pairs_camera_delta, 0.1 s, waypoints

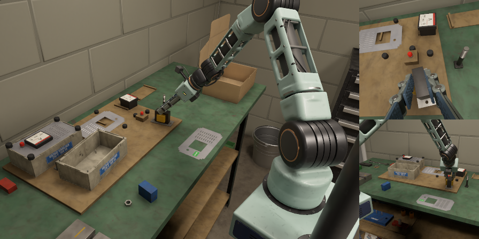R -66 -48 1208, -66 48 57, 34 -49 80, 25. Base. Camera 691, 5 -84 -53

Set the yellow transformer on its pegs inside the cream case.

position x=-5 y=-12 z=-20 rotation rx=-0.3 ry=-0.2 rz=+0.0 grip=-25 | base forward=+0 left=+1 turn_left=+0.0
